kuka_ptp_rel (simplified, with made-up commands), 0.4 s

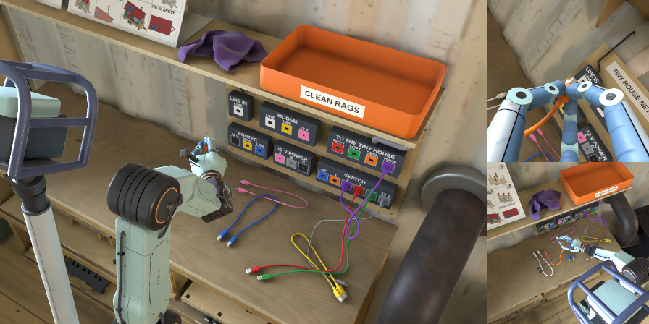R joints -4 -1 139 -44 -57 101, 477 175 353, 77 63 -9, 63 -75 21, 4, tips 0 -11 147, 5 3 143, -9 9 146. Torso joints 283. Base. Camera -358 -457 1298, 61 37 -70, 52 -86 0

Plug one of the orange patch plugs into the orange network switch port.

PTP_REL {A1 8.10, A2 -9.19, A3 -7.68, A4 -23.85, A5 -1.80, A6 13.75}
GRIP(0.0)
